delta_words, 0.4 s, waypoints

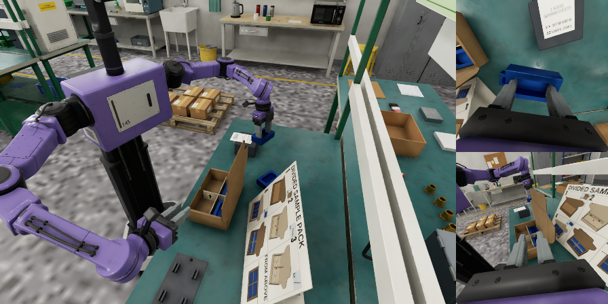R -136 564 425, 49 26 83, 86 0 -50, 22. L 161 630 907, 9 99 -9, 70 0 71, 60. Base. Camera 820, 0 63 77, 100 0 0

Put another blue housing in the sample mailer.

R right 0 tipaway 0 L left 104 up 62 near 56 ccw 11 open 10 B500500500
